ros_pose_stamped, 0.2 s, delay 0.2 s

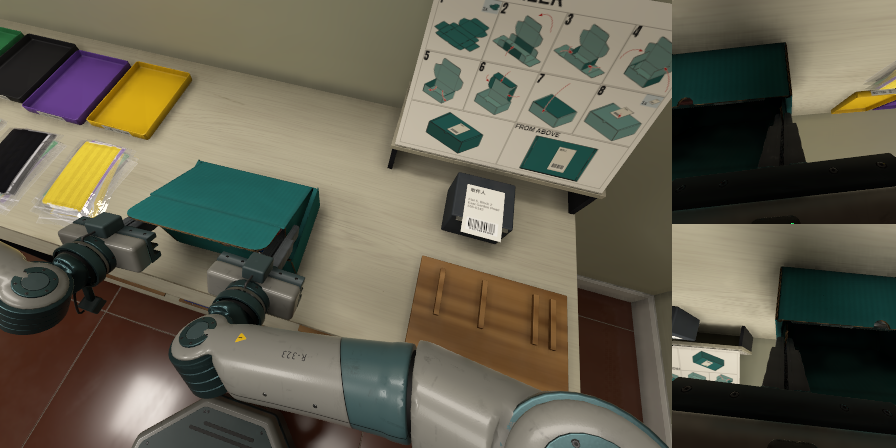R 649 -127 107, 86 2 -52, 1 100 5, 2. L 645 112 106, 86 2 -52, -5 100 -4, 2. Base. Camera 446 -273 629, 42 12 -90, 29 -96 0
right_pose: {position: {x: 0.6494, y: -0.1273, z: 0.1066}, orientation: {x: 0.016, y: 0.871, z: 0.018, w: 0.491}}
right_gripper: {position: 0.0017}
left_pose: {position: {x: 0.6449, y: 0.1125, z: 0.1056}, orientation: {x: -0.032, y: 0.870, z: -0.007, w: 0.492}}
left_gripper: {position: 0.0017}
base: {forward: 0.0000, left: 0.0000, turn_left: 0.000}

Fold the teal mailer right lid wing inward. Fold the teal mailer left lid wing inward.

right_pose: {position: {x: 0.6495, y: -0.1272, z: 0.1060}, orientation: {x: 0.015, y: 0.870, z: 0.018, w: 0.492}}
right_gripper: {position: 0.0157}
left_pose: {position: {x: 0.6437, y: 0.1121, z: 0.1045}, orientation: {x: -0.028, y: 0.870, z: -0.009, w: 0.492}}
left_gripper: {position: 0.0157}
base: {forward: 0.0000, left: -0.0001, turn_left: 0.000}
